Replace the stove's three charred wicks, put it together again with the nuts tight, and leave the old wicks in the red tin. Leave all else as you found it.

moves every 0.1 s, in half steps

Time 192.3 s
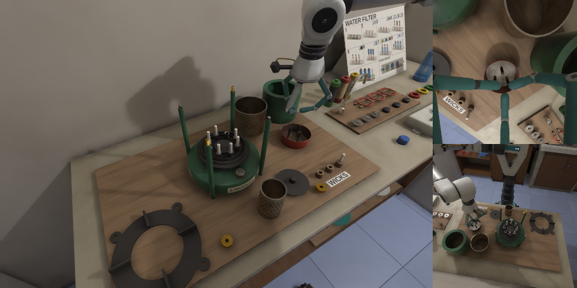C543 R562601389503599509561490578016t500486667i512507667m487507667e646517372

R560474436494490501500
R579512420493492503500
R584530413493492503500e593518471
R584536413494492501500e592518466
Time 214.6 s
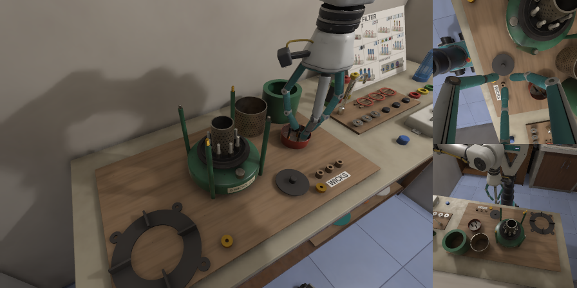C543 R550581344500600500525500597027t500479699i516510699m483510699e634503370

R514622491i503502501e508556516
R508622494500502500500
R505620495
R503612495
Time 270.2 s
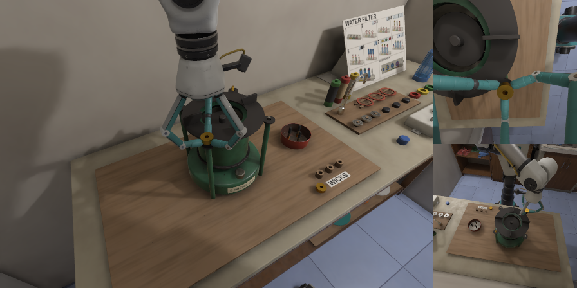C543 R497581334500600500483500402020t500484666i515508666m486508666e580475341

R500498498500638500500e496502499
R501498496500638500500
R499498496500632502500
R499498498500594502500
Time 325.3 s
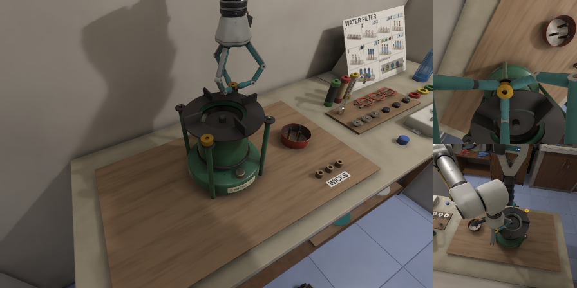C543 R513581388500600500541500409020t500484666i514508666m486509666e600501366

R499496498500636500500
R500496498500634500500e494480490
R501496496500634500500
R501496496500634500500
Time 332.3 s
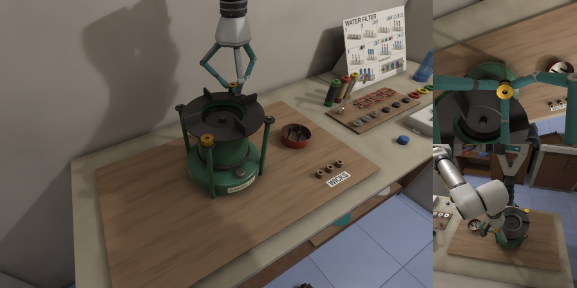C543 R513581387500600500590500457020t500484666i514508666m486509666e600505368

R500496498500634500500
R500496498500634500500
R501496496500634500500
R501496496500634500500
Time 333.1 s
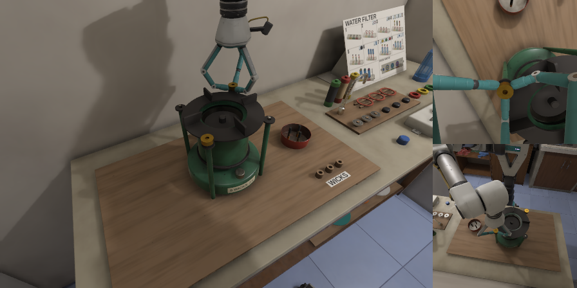C543 R513582388500600500453500412020t500484666i515508667m486509666e599499365

R499496498500634500500
R501496496500634500500
R499496496502634500500t500512494i483492490m514490490
R499496498500628500500
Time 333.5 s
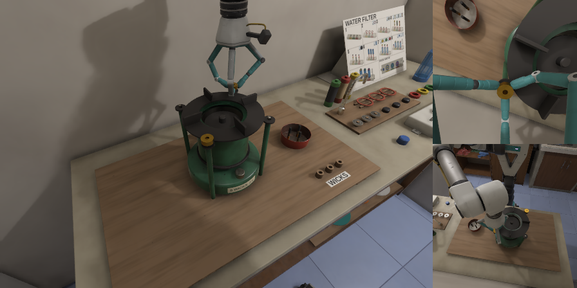C543 R513582387500600500404500472020t500484666i514509666m486508666e598494363

R499496498500590500500
R500496498500548500500
hold
hold
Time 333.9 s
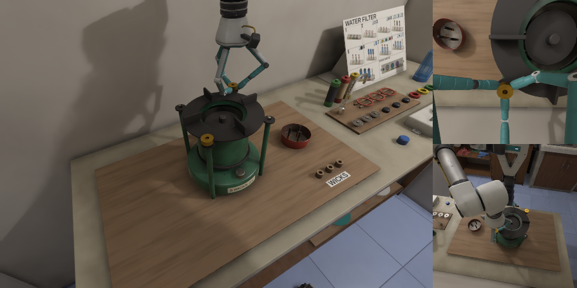C543 R513582387500600500400500502020t500484666i514509666m486508666e598493362

hold
R499496498500498500500t500509495i487494493m511493493
R499496498500494500500t500503498i495498498m504497498
R499496498500486500500t500499500i500500501m500500501
R500496498500476500500t500499500i501500500m499500500
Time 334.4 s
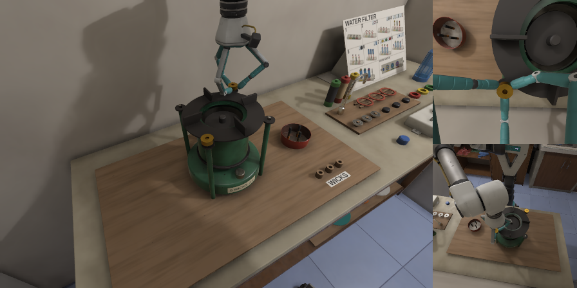C543 R513581388500600500400500499023t500482666i515509667m485509667e598493362

R500496498500452500500t500499500i501501500m499501500
R501498496500424500500t500498499i501501499m499501499
R499498496500396500500t500497499i502501499m498502499
R499498496500380500500t500498500
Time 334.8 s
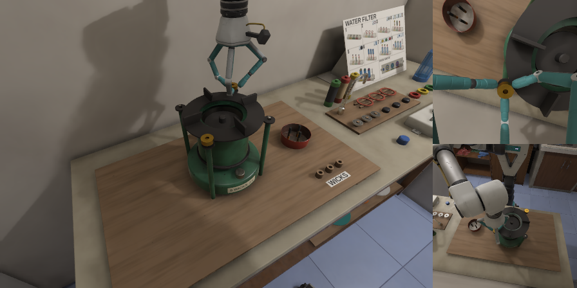C543 R513581388500600500408500460028t500479666i517511667m483510666e599495363

R499498498500370500500i502501500m498501500e498518508
R499498496500366498500t500499501m499501501
R499498498502366500500t500499501
R499496496502366500500m499500501
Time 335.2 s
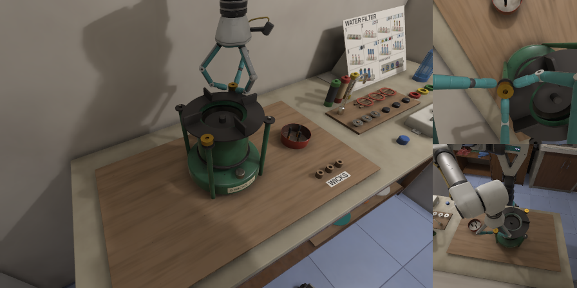C543 R513581388500600500463500407032t500478667i519512667m481511667e599498365

R501498496500366500500
R501498496500364500500
R499498498500364500500
R499498498500364500500
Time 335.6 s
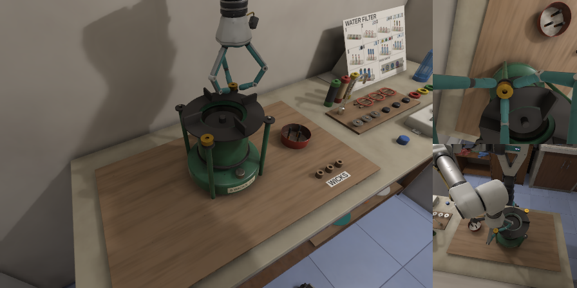C543 R513581387500600500542500409032t500478667i519512667m480511667e600502366

R499498498500366500500
R501498496500366500500e501518506
R499498496502366500500
R499496498502364500500
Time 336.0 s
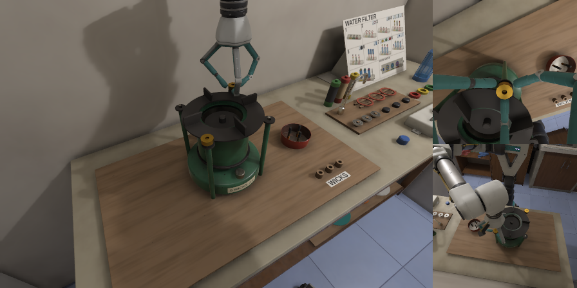C543 R513581388500600500594500467032t500478667i519512667m480511667e600505368

R499498496500364500500
R500498498500366500500
R500498498500366500500e497512503
R500496498500366500500
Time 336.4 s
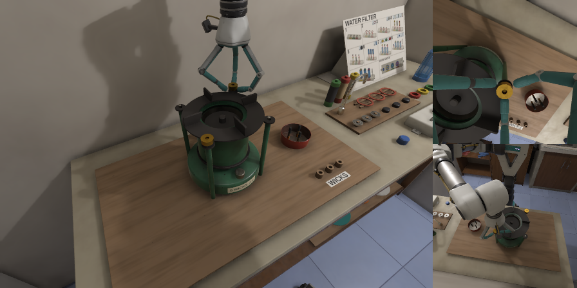C543 R513581388500600500589500546032t500478667i519512667m480511667e601507369

R499498496500364500500
R499498496500364500500
R499498498500366500500
R500498498500366500500
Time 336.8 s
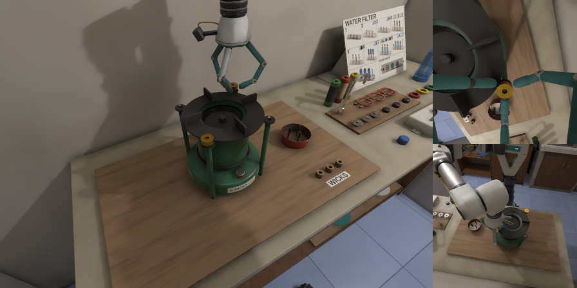C543 R513581388500600500528500596032t500478667i519512667m480511667e601509369

R499498498500366500500
R499498498500364500500
R499498498500364500500e500506500
R499498496502372500500
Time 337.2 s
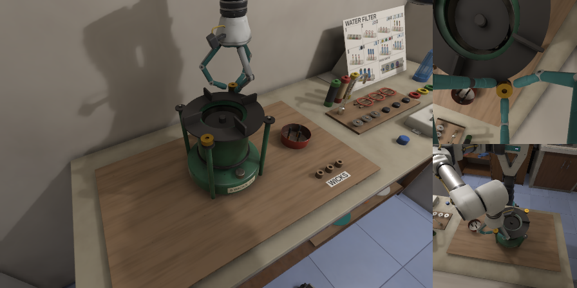C543 R513581388500600500450500587032t500478667i519512667m480511667e600512370

R499498496500410500500
R499498496
R499498498500484500500
hold
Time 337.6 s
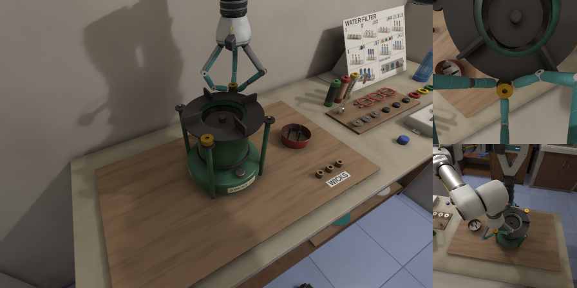C543 R513581388500600500421500561032t500478667i519512667m480511667e600512370

hold
R501496496500504500500t500502500i498498500m502499500
R500498498500508500500t500504500i496497500m504498500
R500498498500514500500t500504500m504498500
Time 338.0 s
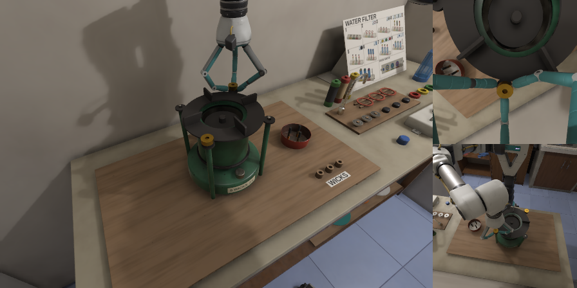C543 R513581388500600500421500562027t500480667i517510667m482510667e601512370

R499498498500524500500t500504500i496498500m504498500
R499498498500548500500t500500501i501500500m504498500
R499498496500576500500t500502499i497498499m503498499
R499498496500602500500t500508495i490495495m508495495
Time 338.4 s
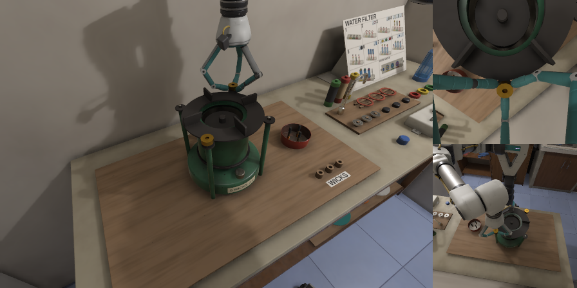C543 R513581388500600500439500579024t500481668i517509667m486509668e601511370

R499498496500620498500t500511494i487494493m511493493
R499498498500630498500
R499496498502634500500t500509495
R499496498502636500500t500510494i487493493m512492492e501488496
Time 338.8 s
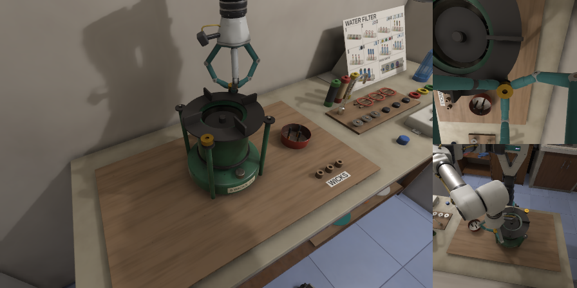C543 R513582387500600500509500600021t500483666i515509666m486508667e600510369

R500496498502636500500t500512493i486492492m514491491
R499496498500636500500t500513492i485491491m516491490
R499496498500636500500t500513493m515491491
R500496498500636500500e499488496
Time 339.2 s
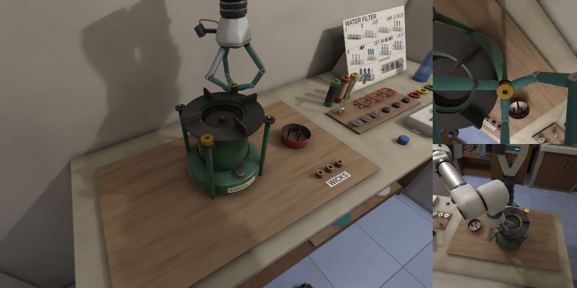C543 R513582387500600500578500562020t500484666i515508666m486509666e600508369

R500496498500636500500t500512493
R500496498500636500500
R500496498500636500500
R500496498500634500500
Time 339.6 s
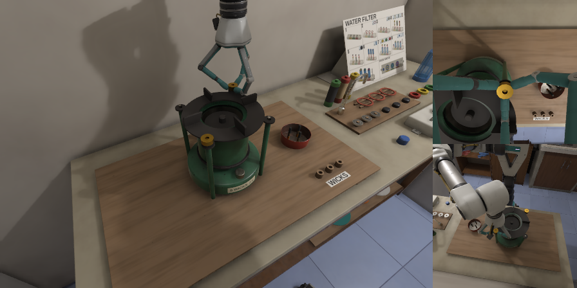C543 R513582387500600500599500486020t500484666i514508666m486508666e600506368

R500496498500634500500e498482493
R500496498500636500500
R500496498500636500500
R500496498500636500500
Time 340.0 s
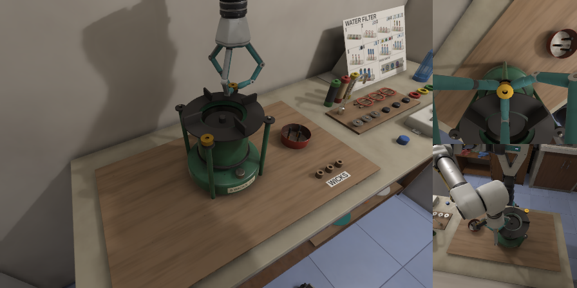C543 R513582387500600500558500419020t500484666i514508666m486508666e600502367

R500496498500634500500
R500496498502636500500
R500496498500636500500
R501496496500636500500e492480490
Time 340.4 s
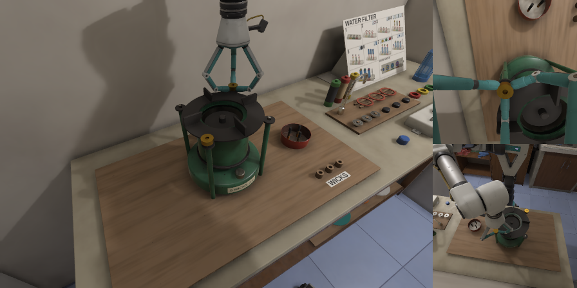C543 R513582388500600500481500402020t500484666i515509666m486509666e600500366

R501496496500634500500
R501496496500634500500
R500496498500634500500
R500496498500636500500
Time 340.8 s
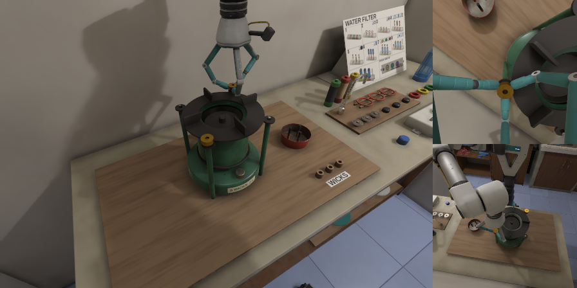C543 R513582388500600500416500445020t500484666i515509666m486509666e599496364

R499496496500628500500
R499496496500592500500
hold
Rt500508497i489494494m510492494
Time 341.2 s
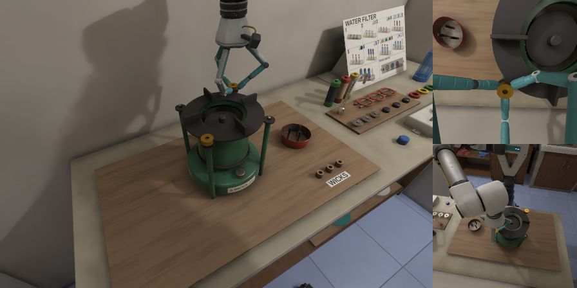C543 R513582388500600500400500502020t500484666i515508666m486508666e598493362

Rt500507497m510493494
hold
R500496498t500508496
hold
Rt500504498i494497497m506496497
R500496498502498500500t500499500i499500500m501500500
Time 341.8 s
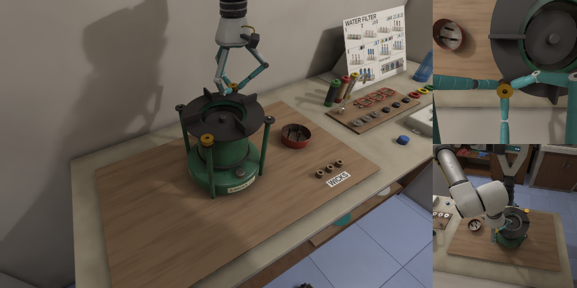C543 R513582388500600500400500502022t500483666i515509667m485508667e598493362

R501496496502492500500i501500500m499500500
R501498496500484500500t500499500i501500500m499501500
R499498496500464500500t500498500i501500500m498501500
R499498498500438500500t500497499i502501499m498501499
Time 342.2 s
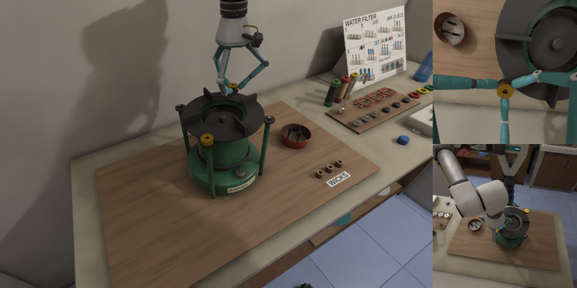C543 R513582387500600500401500489026t500480667i517510667m483509667e598494362

R499498498500410500500t500498500m498501499
R500498498500386500500t500499500i502501500m498501500e500520510
R499498498500374500500t500499501m498501501
R499498496500366500500t500499501i501501501
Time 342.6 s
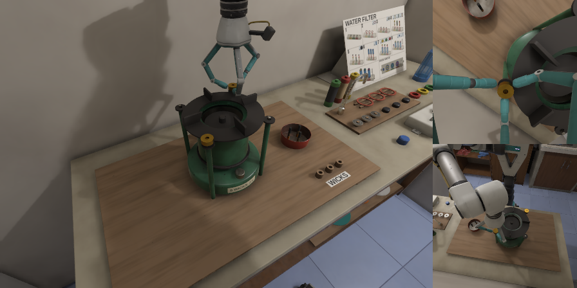C543 R513582388500600500429500430031t500478667i519511667m481511667e599496364

R499498496500366500500t500499501
R499498496500364500500
R500498498500366500500
R499496498502366500500
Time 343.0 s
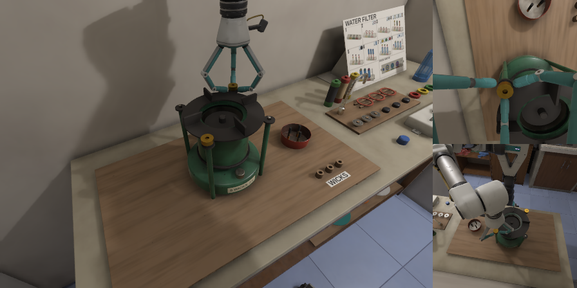C543 R513582388500600500502500400032t500478668i519511667m480511667e600500366

R500498498502366500500e502516507
R499498496502364500500
R499498496500364500500
R499498496500364500500
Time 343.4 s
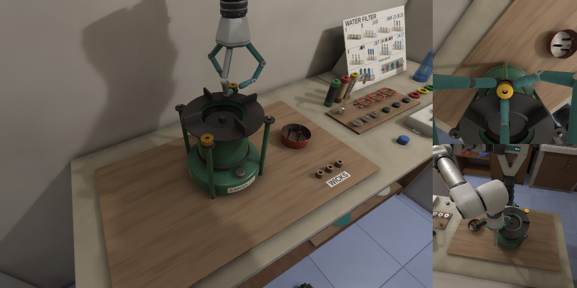C543 R513582387500600500574500432032t500478668i519511667m480511667e600503367

R500498498500366498500
R500498498500366500500
R499496496500366500500e501514504
R499498496500364500500
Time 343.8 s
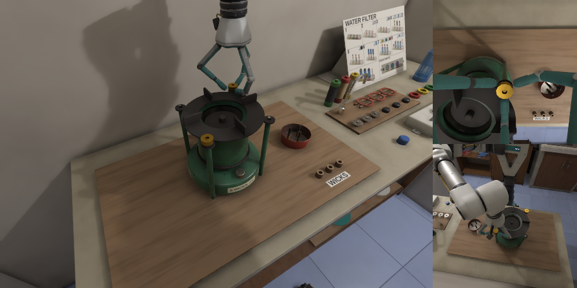C543 R513582387500600500600500506032t500478668i519511667m480511667e600506368

R499496498500364500500
R499498498500364500500
R500498498500366500500
R500500498500366500500
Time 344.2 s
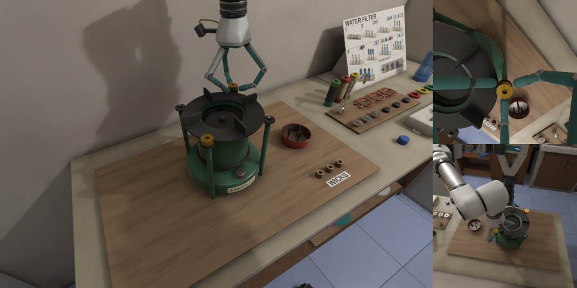C543 R513582388500600500564500577032t500478668i519511667m480511667e600509369

R500498498500366500500e501510504
R499496496500364500500
R499496496500364500500
R499498496500364500500
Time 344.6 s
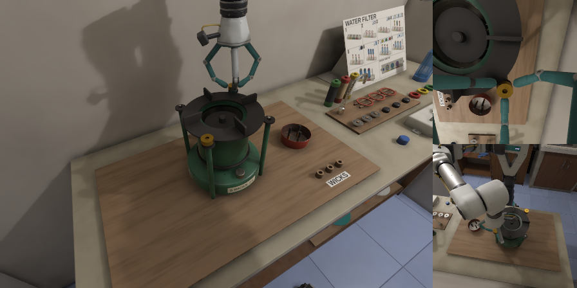C543 R513581387500600500489500599032t500478668i519511667m480511667e600510369

R499500498500366500500
R499498498500366500500
R499498498500390500500
R499498496500432500500
